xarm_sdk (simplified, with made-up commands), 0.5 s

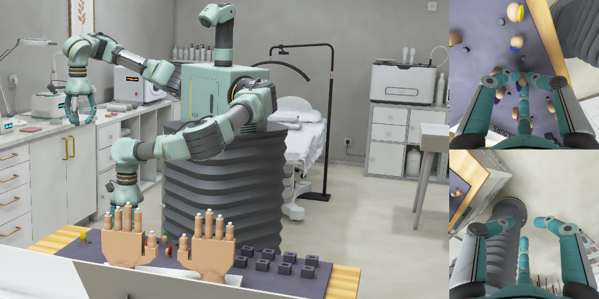R 419 -283 305, 0 1 -100, -61 -79 0, 39, tips 0 -28 146, 24 14 146, -24 14 147. L 452 115 39, 0 0 -100, -81 -58 0, 11, tips 0 11 145, 13 -8 146, -12 -7 146. Base. Camera 1232 1550 653, -60 -77 -22, -79 61 4
right.set_servo_cartesian([418.5, -283.0, 305.4, -179.9, 0.3, -37.5])
right.set_gripper_position(236)
right.move_thumb(0.0, -27.7, 146.3)
right.move_index(23.6, 14.2, 146.2)
right.move_middle(-24.3, 13.8, 146.7)
left.set_servo_cartesian([452.4, 114.7, 38.9, -179.9, 0.0, -54.3])
left.set_gripper_position(65)
left.move_thumb(0.0, 10.9, 145.3)
left.move_index(13.4, -7.6, 146.2)
left.move_middle(-12.2, -7.0, 146.0)
base.move(0.0, 0.0, 0.0)

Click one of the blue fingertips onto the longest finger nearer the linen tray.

right.set_servo_cartesian([418.3, -283.2, 305.5, -179.8, 0.3, -37.5])
right.move_thumb(0.0, -26.9, 146.3)
right.move_index(23.8, 14.2, 146.1)
right.move_middle(-24.4, 13.8, 146.6)
left.set_servo_cartesian([466.6, 141.8, 144.1, -179.8, 0.0, -16.0])
left.set_gripper_position(72)
left.move_thumb(0.0, -10.0, 131.9)
left.move_index(-14.7, 7.9, 125.3)
left.move_middle(13.5, 7.7, 126.4)
